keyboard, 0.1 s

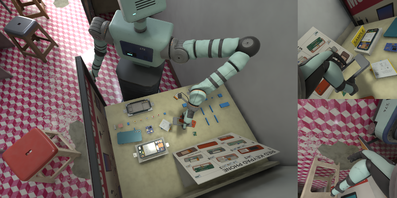R -526 1291 658, -72 27 -64, 47 87 -17, 81, tips 13 -10 103, 18 89 104, 3 90 105. L 237 815 236, -11 99 0, 12 2 99, 27, tips 13 -12 91, 13 -66 92, 5 -37 55. Base. Camera 1759, 5 91 42, 100 -6 0

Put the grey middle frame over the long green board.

L> d20 f6 w10 q2 x15
